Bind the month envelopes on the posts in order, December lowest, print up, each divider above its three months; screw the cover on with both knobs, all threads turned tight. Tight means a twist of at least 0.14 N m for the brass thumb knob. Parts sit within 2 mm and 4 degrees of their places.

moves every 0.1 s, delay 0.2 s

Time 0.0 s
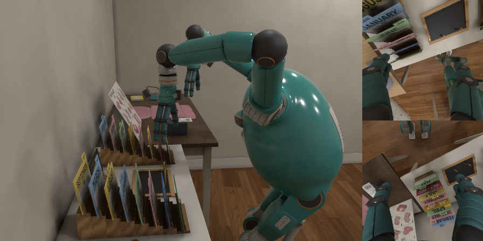C516 R513561580501600500470501405126t500425646i512574647m488574647e538516648 L490577487500600500529500596126t500575645i512426647m488426647e556510452

hold
R501496500e495506499 L500496500e500501496
R502487499500500501500e490512497 L501487500500500501500e499500490
R502478499e491510494 L501478499e498497485
R501476499501500501500e496504492 L501476499500500501500e495496484
R499482500e499503492 L500482500e491500485
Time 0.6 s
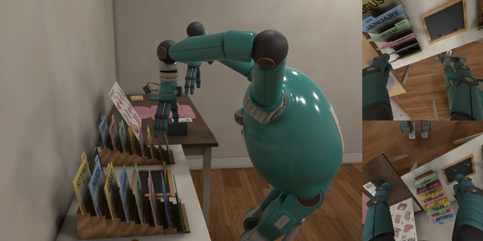C516 R514557580500600500470500405126t500425646i512574647m488574647e536519648 L490572487499600500529500596126t500575645i512426647m488426647e556510450

R498493501500500499500e498509493 L499492500500500499500e488506488
R497502501499500498500e495516495 L498502500500500498500
R498504501
hold
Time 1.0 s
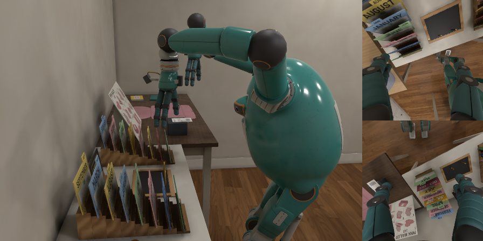C516 R514550580500600501470501405126t500425646i512574647m488574647e535521644 L491566486500600500530500596126t500575645i512426647m488426647e553510444

hold
hold
Lt500500498i500502499m500502499
R499500500 Lt500495501i500512503m500512503
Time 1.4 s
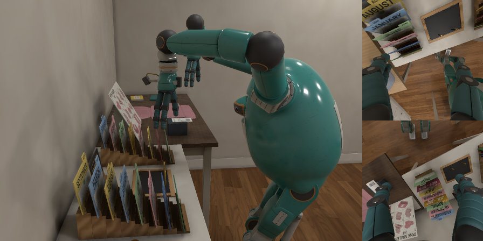C516 R514551580500600500470500405126t500425646i512574647m488574647e534524644 L490567486500600500529500596126t500575645i512426647m488426647e551511444

Lt500474508i500520505m500520505
Lt500473507i500521504m500521504
Lt500473505i500516502m500516502
Lt500473502i500511500m500511500
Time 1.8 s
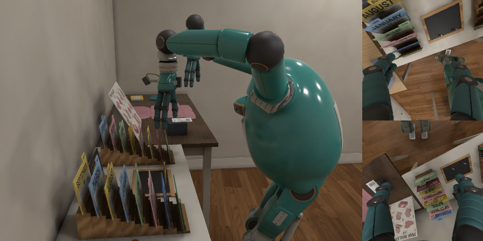C516 R513551580500600500470500405126t500425646i512574647m488574647e534524644 L490567486500600500529500596104t500561650i512440650m488440650e551511444

Lt500473500i500509499m500509499
Lt500473498i500508499m500508499
Lt500479495i500508498m500508498
Lt500484494i500507498m500507498
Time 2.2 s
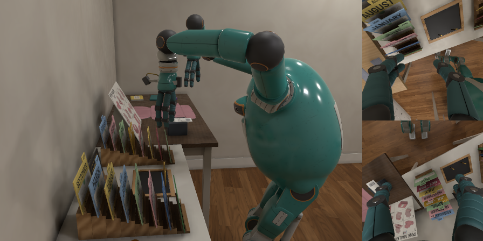C516 R513551580500600500470500405126t500425646i512574647m488574647e534524644 L490567486500600500530500596055t500528653i512455650m488455650e551511444

Lt500488493i500507498m500507498
Lt500490493i500506498m500506498
B501500501
B507498510
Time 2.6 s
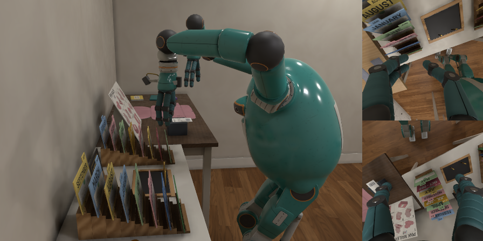C516 R513551580500600500470500405126t500425646i512574647m488574647e534524644 L490567486500600500529500596026t500507646i512464648m488464648e551511444

B517495526
B529492543
B538490556
R497501501500500499500 B542489561
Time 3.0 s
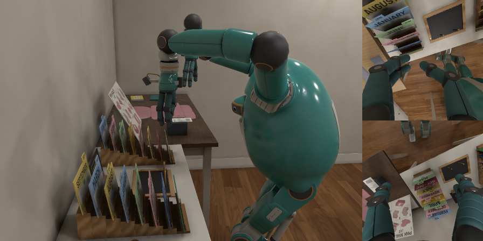C516 R509551577500600501475500403126t500425646i512574647m488574647e528524643 L491566483500600500524500597018t500503642i512467647m488467647e553511444

B540489560
B535491553
B526493539
B514496521
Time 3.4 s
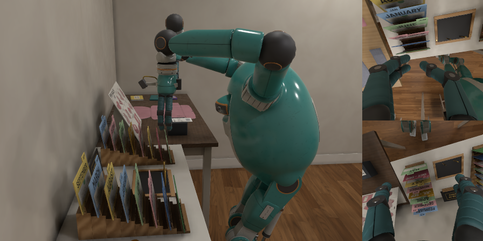C516 R491551570501600501493501400126t500425646i512574647m488574647e500524637 L490567474500600500507500600018t500503642i512467647m488467647e559511446

hold
L503499500
hold
hold
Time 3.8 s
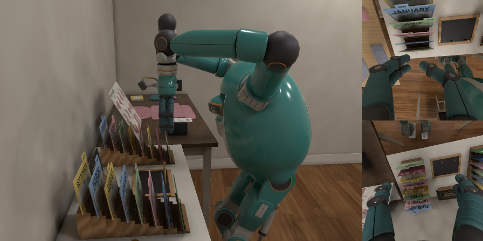C516 R486551566501600501498501400126t500425646i512574647m488574647e488524633 L491567470500600500501500600018t500503642i512467647m488467647e562511447

hold
hold
hold
hold
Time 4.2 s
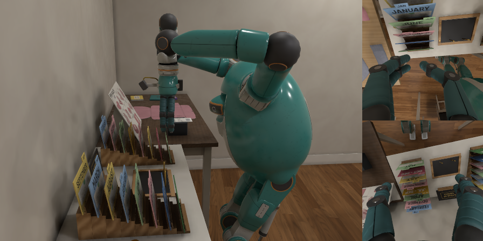C516 R487551566501600501498501400126t500425646i512574647m488574647e489524633 L491567470500600500501500600018t500503642i512467647m488467647e562511446

hold
hold
R500500510e501496511 L494500510500501500500
R500500521e504490526 L489500519500503500500
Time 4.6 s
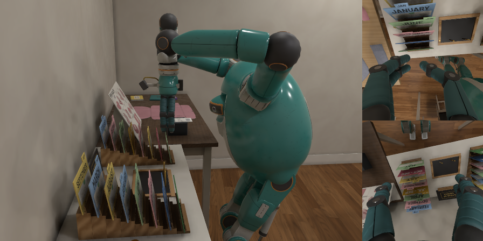C516 R487551566501600501498501400126t500425646i512574647m488574647e489524633 L491567470500600500501500600018t500503642i512467647m488467647e562511446

R499500529e506486534 L485500524499506501500e451565483
R498500532e509485537 L482500526498509502500
R499500536e513484540 L481500530498511502500e450534506
R500498542e520480546 L478499536497514503500e453516514
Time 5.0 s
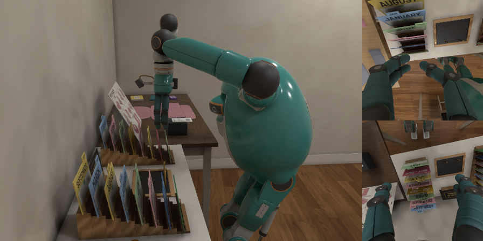C516 R487551576501600501498501400126t500425646i512574647m488574647e490520643 L486567479499600500508500600018t500503642i512467647m488467647e549528441

R500500548e524482550 L476500542497517503500e456504519
R499501551e523493549 L474501544497518503500e458497523
R499500552e522503545 L473501543497518503500e461492525
R499500551e522508543 L474502543497518503500e465489526
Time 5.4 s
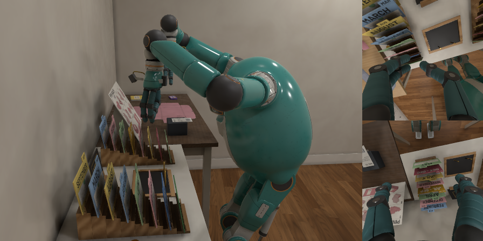C516 R487551595500600500498500400126t500425646i512574647m488574647e498512662 L476567495495600496530505595018t500503642i512467647m488467647e528538446

R499499551e524508540 L475501543498518503500e469487527
R499499551e527507538 L475501543498518503500e472483529
R499500551 L474502543497518503500e474485530
R499500551 L474503543497518504500e475488532
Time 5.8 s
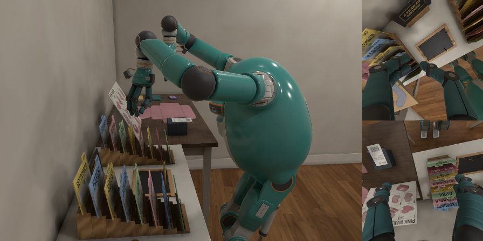C516 R486551617501600500498500400126t500425646i512574647m488574647e508515682 L464567513490599493555511583018t500503642i512467647m488467647e512533458

R499500551 L474502543498518504500e476491534
R499501551 L474503542498518503500
R499500551 L474502542497518503500
R499500549 L474502543497518503500
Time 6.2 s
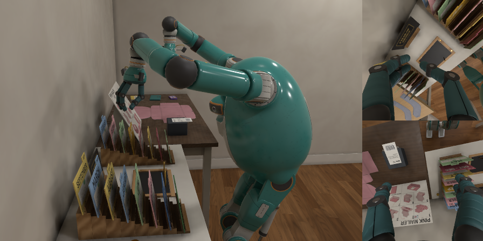C516 R486551640501600500498500400126t500425646i512574647m488574647e522518697 L452568532484598492574517564018t500503642i512467647m488467647e500528472

R499500545 L474502543498518503500
R499500536501500501500 L474503542498518503500
R499499524 L474503542497518504500
R499499511 L474503543497518504500
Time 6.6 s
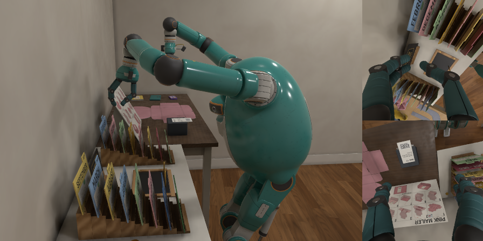C516 R485551660501600500498500400126t500425646i512574647m488574647e535520705 L440570551478597493588523541018t500503642i512467647m488467647e491529489

R500500503 L474503543498516503500
R500501500 L474503542499512502500
L476503540499507502500
L482506531500503502500
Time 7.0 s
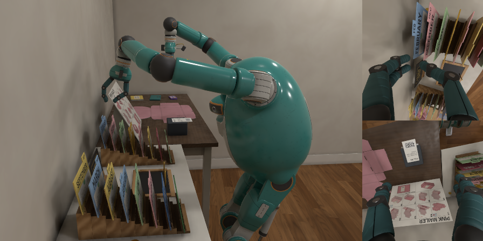C516 R485551665500600501498501400126t500425646i512574647m488574647e539521707 L428571569473596496595527517018t500503642i512467647m488467647e486529509

L488508520500501501500
L493505509
hold
hold
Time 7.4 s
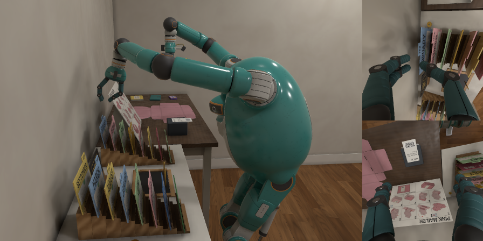C516 R485551665500600501498501400126t500425646i512574647m488574647e539521707 L421573581472596496595529512018t500503642i512467647m488467647e485530527

hold
hold
L503509500
L506519499
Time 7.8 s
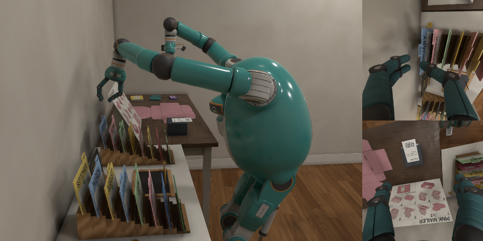C516 R485551665500600501498501400126t500425646i512574647m488574647e539521707 L421573581471596496595529512018t500503642i512467647m488467647e486530528

L506528499
L506533500500501500500
L505530500
L503522500
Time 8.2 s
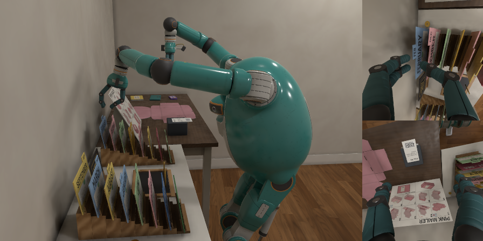C516 R485551665500600501498501400126t500425646i512574647m488574647e539521707 L423583581471596496595529512018t500503642i512467647m488467647e485534524

L501511500
L500504500
hold
hold
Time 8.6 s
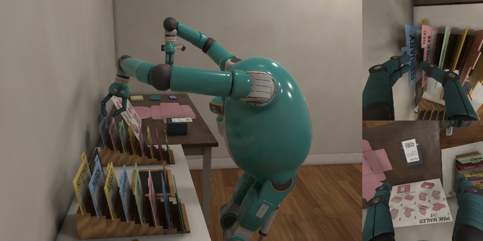C516 R485551665500600501498501400126t500425646i512574647m488574647e539521707 L424591581471596496595529511018t500503642i512467647m488467647e484539522

hold
L501507500
L502514500499500500500
L503519500
L504519501
L504518500
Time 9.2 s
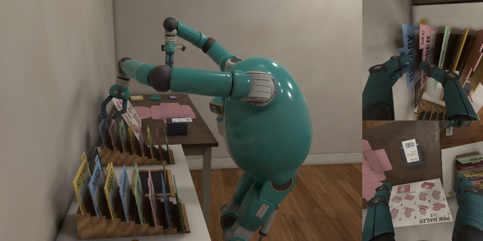C516 R485551665500600501498501400126t500425646i512574647m488574647e539521707 L424594581471596496595529511018t500503642i512467647m488467647e484540522

L503515500
L501509500
hold
hold
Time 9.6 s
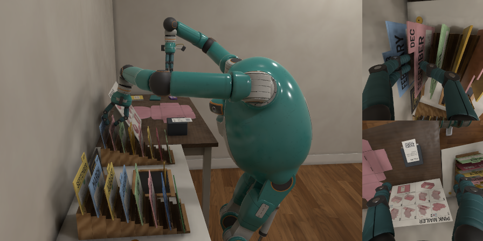C516 R485551665500600501498501400126t500425646i512574647m488574647e539521707 L426601581471596495595529511018t500503642i512467647m488467647e483544521

Lt500495497i500509500m500509500
Li500510502m500510502
Li500510502m500510502
Li500511501m500511501
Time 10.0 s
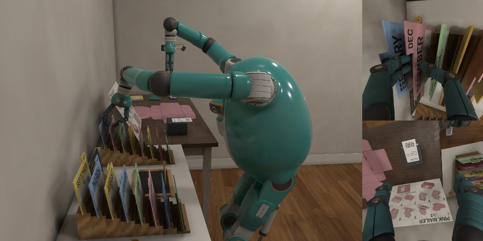C516 R485551665500600501498501400126t500425646i512574647m488574647e539521707 L426602581471596495595529511012t500500641i512471647m488471647e483545521

Lt500499499i500513499m500513499
Li500514498m500514498
Li500513497m500513497
Lt500498499i500515496m500515496
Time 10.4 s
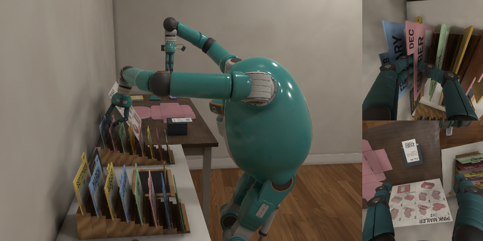C516 R485551665500600501498501400126t500425646i512574647m488574647e539521707 L426602581471596496595529511000t500498639i512483648m488483648e483545521

Lt500496499i500516495m500516495
Lt500494499
Lt500491498
Lt500489497
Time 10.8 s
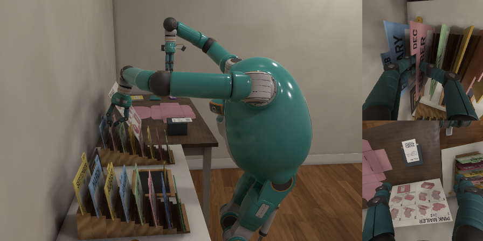C516 R485551665500600501498501400126t500425646i512574647m488574647e539521707 L426602581471596496595529511000t500501641i512488649m488488649e483544521

L500500500t500488495
L499491499
L496479497
L494464490
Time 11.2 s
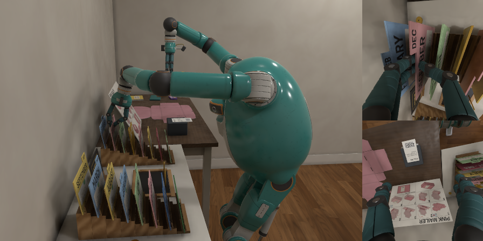C516 R485551665501600501498501400126t500425646i512574647m488574647e539521707 L426601581471596495595529511000t500499642i512487649m488487649e483544521

L495457482
L496455475500500498500
L497457470500500495500
L502463463501500490500
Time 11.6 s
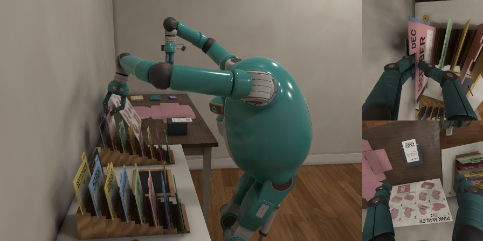C516 R485551665500600501498501400126t500425646i512574647m488574647e539521707 L424585576471596496595529511000t500499642i512486650m488486650e484537519

L510470459502500485500
L518483456502500483500
L525493455502501483500
L529502456501501482500e507498466
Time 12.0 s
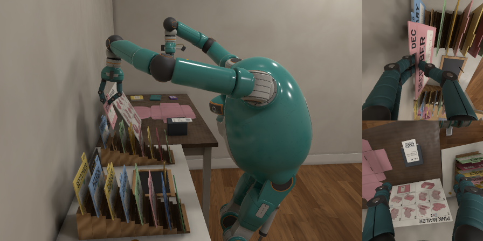C516 R485551665500600501498501400126t500425646i512574647m488574647e539521707 L427570560488599498599512512000t500499642i512486650m488486650e486529511

L531506457501500482500e509491467
L531507458501500482500e512489468
L531509459502500481500e513491470
L530514460502500481500e512499472
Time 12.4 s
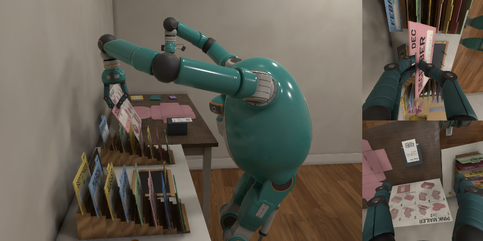C516 R485551665500600501498501400126t500425646i512574647m488574647e539521707 L441571540514599501598486511000t500499642i512486650m488486650e489527496

L528521462502500482500e509506475
L522532469502500482500e504514484
L516543477501500482500
L509550486501500482500
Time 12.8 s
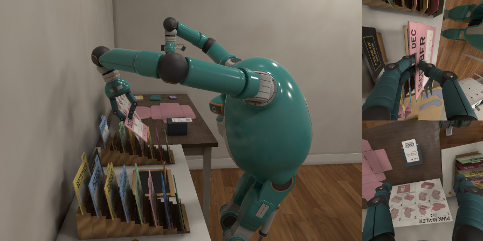C516 R485551665500600501498501400126t500425646i512574647m488574647e539521707 L454578524541591505591459510000t500499642i512486650m488486650e494526483

L503554493502500482500
L501554496502500484500
L501551497501500488500
L502540498500500493500
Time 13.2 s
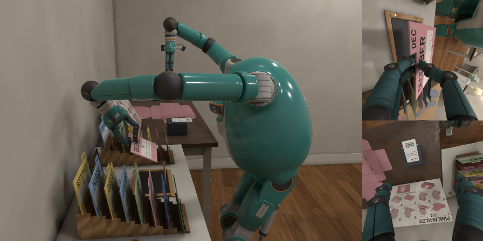C516 R485551665500600501498501400126t500425646i512574647m488574647e539521707 L458600518564577508576436509000t500499642i512486650m488486650e491541485

L502528499
L500515499
hold
hold
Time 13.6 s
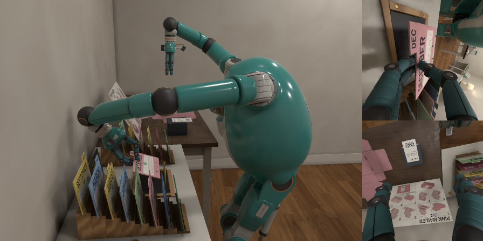C516 R485551665500600501498501400126t500425646i512574647m488574647e539521707 L459615517571570508570429508000t500499642i512486650m488486650e488554493

hold
hold
L505496505
L509493509
L512494512e503490490
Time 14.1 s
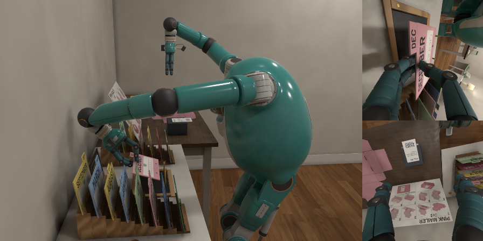C516 R485551665500600501498501400126t500425646i512574647m488574647e539521707 L459616517570571508570429508000t500499642i512486650m488486650e488555493

L513497514500499500500
L512500512
L509502509
L505504504
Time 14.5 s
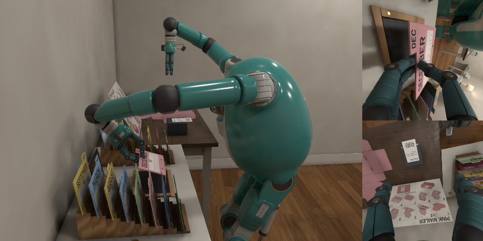C516 R485551665500600501498501400126t500425646i512574647m488574647e539521707 L465614523570571508570430509000t500499642i512486650m488486650e489551489

L502505501
L500507500
L499507501
L499508500
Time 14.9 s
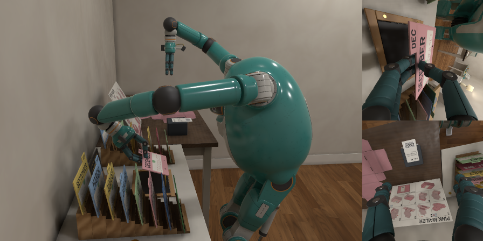C516 R485551665500600501498501400126t500425646i512574647m488574647e539521707 L467616525570571508570429509000t500499642i512486650m488486650e489552488

L499508500
L500505500
hold
L500500500
